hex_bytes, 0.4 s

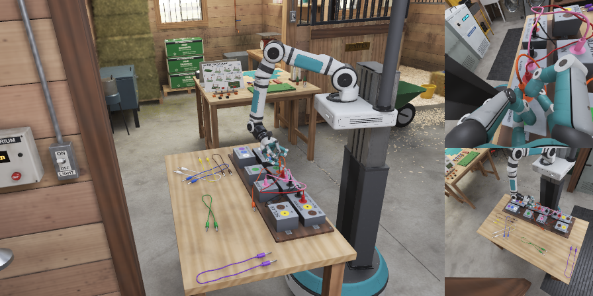R 254 787 1504, 44 49 -75, -55 81 21, 26, tips 0 28 99, 26 -8 108, 16 14 149, -9 9 145, -26 -8 108. Base. Camera 891, -2 42 91, 100 5 0

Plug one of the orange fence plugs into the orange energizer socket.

7E483F82E800800800EE2800800800800800800800800800800800800800800800800800800
